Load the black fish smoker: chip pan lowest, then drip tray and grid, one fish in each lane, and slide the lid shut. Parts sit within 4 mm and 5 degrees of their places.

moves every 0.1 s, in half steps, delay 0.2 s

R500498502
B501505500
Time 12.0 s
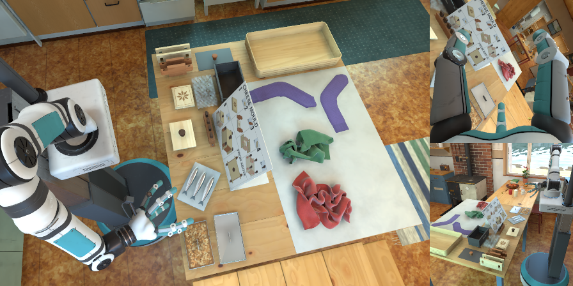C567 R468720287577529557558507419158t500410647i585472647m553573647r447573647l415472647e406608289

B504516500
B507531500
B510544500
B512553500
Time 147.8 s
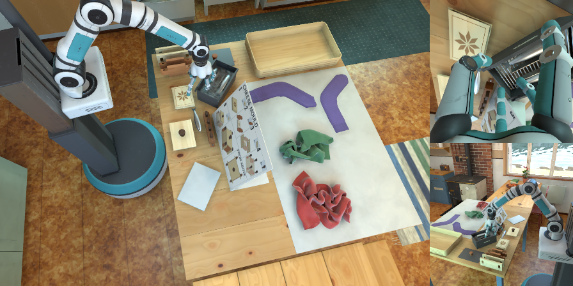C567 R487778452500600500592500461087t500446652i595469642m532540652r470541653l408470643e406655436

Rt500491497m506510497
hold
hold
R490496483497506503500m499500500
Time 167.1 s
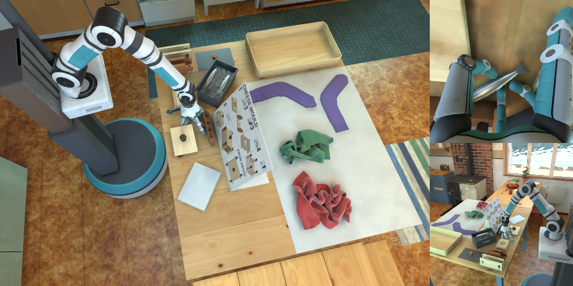C567 R472811418500600500557500582031t500476633i609465632m514519633r486519632l391465633e415663422

Rt500505500m497496500r503497500
hold
Rt500505500m497496500r503496500
Rt500502500m497496500r502496500
Rt500499500m497496500r499500500
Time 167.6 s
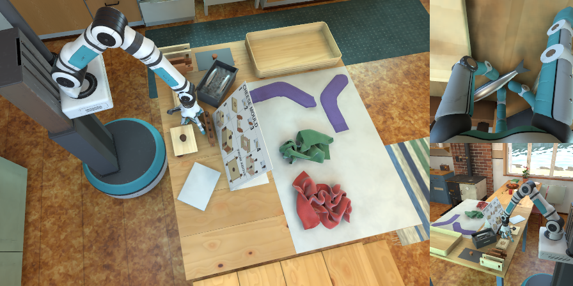C567 R472811417500600500557500582025t500480633i610465632m512516633r488517632l391465633e415663421

Rm497496500
Rm497496500
Rt500502499m500500499r501499499
Rt500504498i501499499m499499498r502497499l498499498
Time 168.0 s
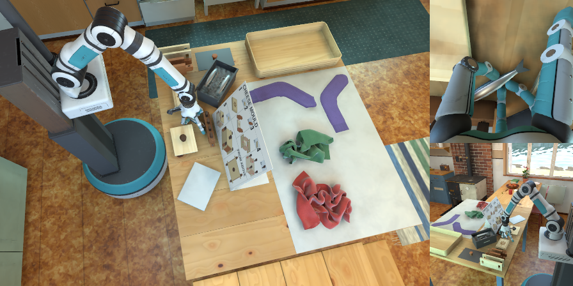C567 R472811417500600500557500582021t500480633i610465632m509512633r488516633l391465633e415663421

Ri499500500r502498499l501500500
Rt500502499i498500501m500499499l501500501
Rl501500501
Ri500501500r500498499
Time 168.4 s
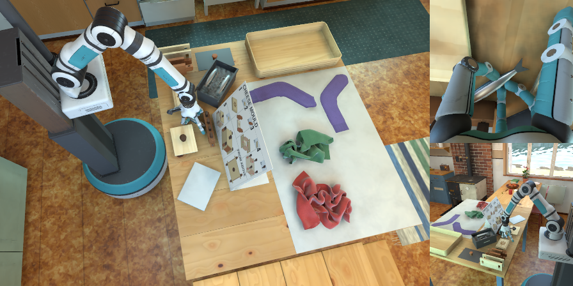C567 R472811417500600500557500582019t500481632i609464633m508512632r489516632l392465633e415663422

Rt500502499i501500499m500498499l501500500
R498498500i501500500r501497499l502501501
R496490501t500503499i499500500m499498499l502501502
R494480501i499500501l506502504
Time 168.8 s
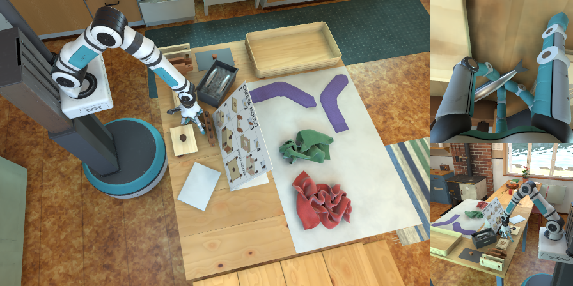C567 R472811417500600500557500582019t500481632i605466636m508512632r489516632l393465635e415663422

R494474499i497501502m499498499
R492468498t500503498i495502504m499497499r501497498
R492454498i496501502l505502503
R494440499i497501502l506502503
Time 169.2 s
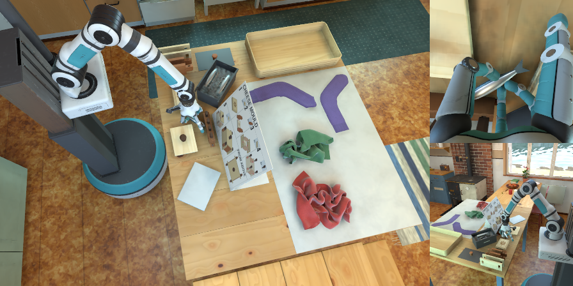C567 R471808418500600500557500582018t500482633i603466637m508511632r489515632l399467639e413661422

R498428500
R500418500i497501502
R503406503500496502500
R508400508500492502500
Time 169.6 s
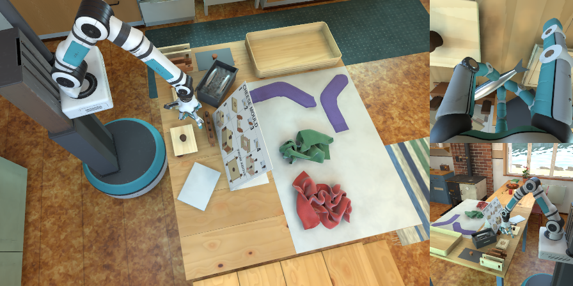C567 R470796417501600500557499582017t500482633i599468640m508511633r490515632l405469642e405654422

R511420521500480500500
R513448532500468500500
R513476538500462502500
R513490538500462502500
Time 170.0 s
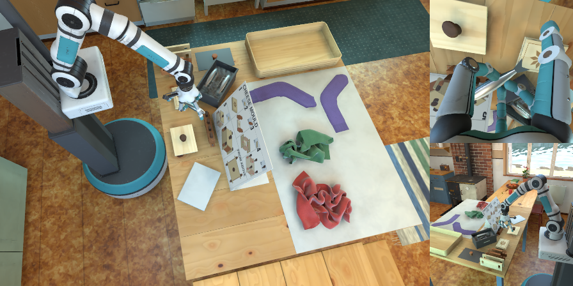C567 R472777420500600500551500586017t500482633i596469642m508511633r490515632l406470642e395648424

R512496536500462500500
R512498534500462500500
R517498533500462500500
R519498531500462500500
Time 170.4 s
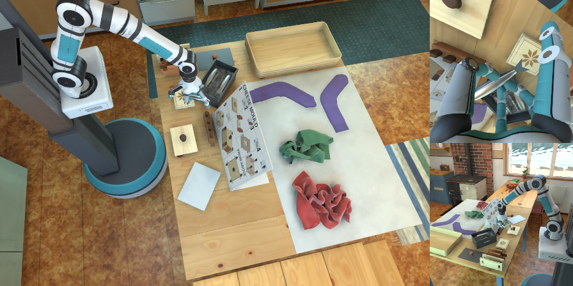C567 R475774428500600499525501597017t500482633i596469642m508511633r490515632l406470642e395648427

R522498530500462500500
R522498528500462500500
R524498526500464500500
R525498525500464500500
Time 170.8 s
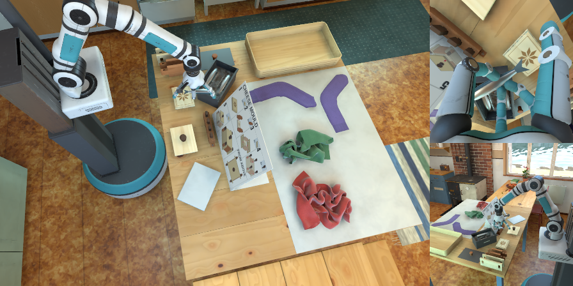C567 R479774435499600499496501600017t500482633i596469642m508511633r490515632l406470642e398650430

R526498527500462500500
R526498527500462500500
R527498525501462502500
R529498524501462502500
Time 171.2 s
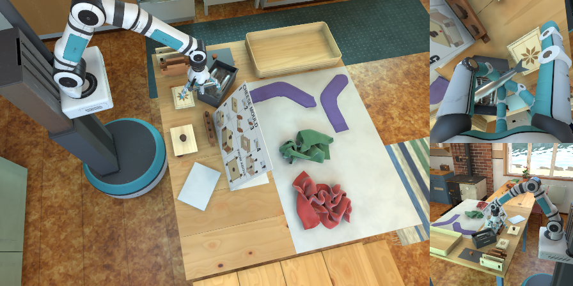C567 R485774441499600498469501595017t500482633i596469642m508511633r490515632l406470642e402652432

R529500524500464500500m500497498r501496497l501500501
R529500525500464500500
R530500528500462500500
R530504528500462500500
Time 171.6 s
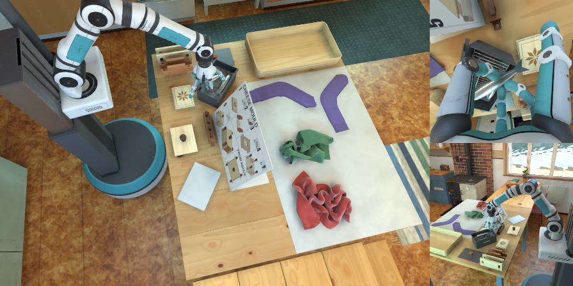C567 R491774446498600498444501583017t500482633i596469642m508511633r490515632l406470642e407656435

R532506528500464500500
R532508528500468500500
R528514529500476500500
R523516524500484500500
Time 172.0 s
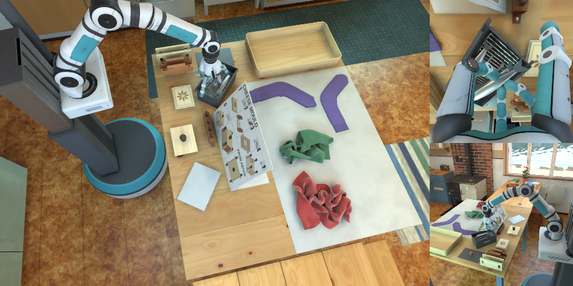C567 R498775453498600497423500564017t500481633i596469642m508510632r490514632l407470643e412661438

R513510513502492499500
R503502503502496499500
hold
hold
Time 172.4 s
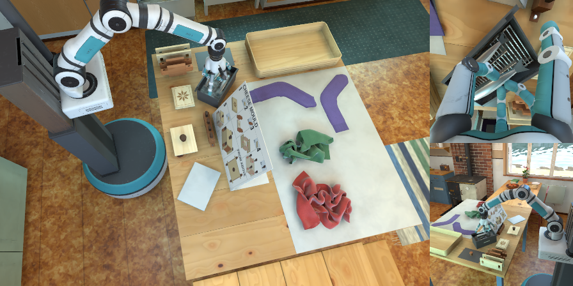C567 R503778458498600497415500553017t500481633i596469642m508510632r490514632l407470643e417666441

hold
R498516500500500500500t500503498m500499499r500497498l499500500
R496534501500498500500i501500499m500499500r500497499l498499499
R496542501t500502499i502499498r500498499l496499498
